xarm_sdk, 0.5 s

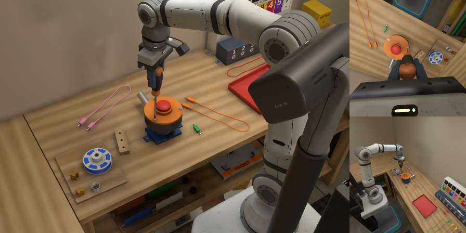R 477 121 1126, 1 0 -100, -48 88 0, 31. Base. Camera -334 593 1920, 59 -39 -71, -53 -84 2
arm.set_servo_cartesian([477.0, 120.9, 1126.4, -179.8, 0.4, -151.3])
arm.set_gripper_position(243)
base.move(0.0, 0.0, 0.0)

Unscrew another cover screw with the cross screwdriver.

arm.set_servo_cartesian([477.6, 125.4, 1126.8, -180.3, 0.2, -218.4])
arm.set_gripper_position(169)
base.move(0.1, -0.1, 0.0)
